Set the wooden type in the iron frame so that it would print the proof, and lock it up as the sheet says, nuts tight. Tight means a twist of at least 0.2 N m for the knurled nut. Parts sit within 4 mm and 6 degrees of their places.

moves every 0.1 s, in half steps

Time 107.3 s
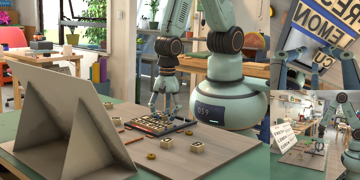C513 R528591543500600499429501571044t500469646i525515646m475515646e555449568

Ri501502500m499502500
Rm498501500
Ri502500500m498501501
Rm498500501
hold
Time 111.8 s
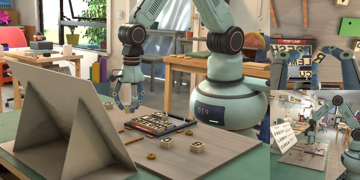C513 R499580534500600500469500595040t500473646i525514647m475514647e547453568

R623496511502456499500
R623504511500456500500m502500500
R619510510499458498500i497499499
R589514507501464498500m503500500
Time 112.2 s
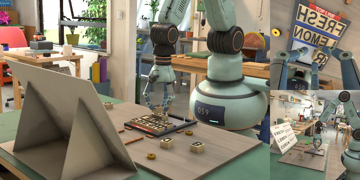C513 R526581537499600500440499580041t500473646i525514648m475514647e560446571

R555518504501472498500m503500499
R523512502499486498500
R506504500499496498500
Ri497499499m503500499
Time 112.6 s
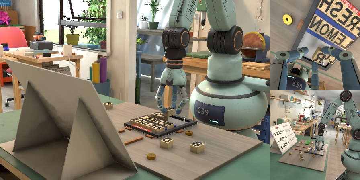C513 R533583538500600501430499571040t500473646i524514647m475514647e562445570

hold
R500502500i497499498m504499499
R501514502500502500500
R501526502498506501500
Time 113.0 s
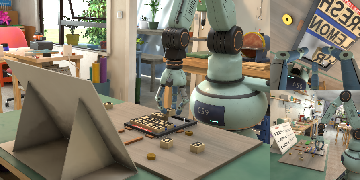C513 R533584538500600501430500572040t500473646i524513646m475514647e561446569

R500530500
R500526500
R499518502
R497512505
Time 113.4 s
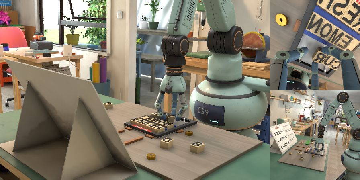C513 R533590538500600500432500573040t500473646i524513646m475514647e558449566

R495506505m504499498
Rt500495500i501503500m500502499
R500502500i502503500m499502499
Ri502504500m498503499
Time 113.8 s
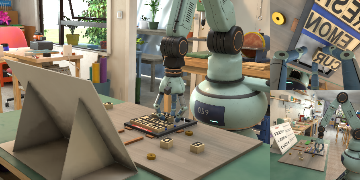C513 R533591539500600500432500573042t500471646i525514646m475514646e557449566

R501500498t500498500
Ri502501500m498501500
R500500500i502499500m498500501
hold
hold
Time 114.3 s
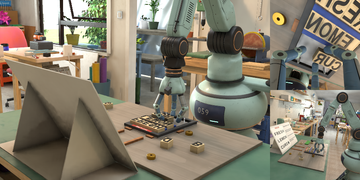C513 R533591538500600500432500573049t500468646i528517646m473516646e557449566

R500494500
R500486500t500498500i502501500m498501500
R500472500
R499462498500496500500
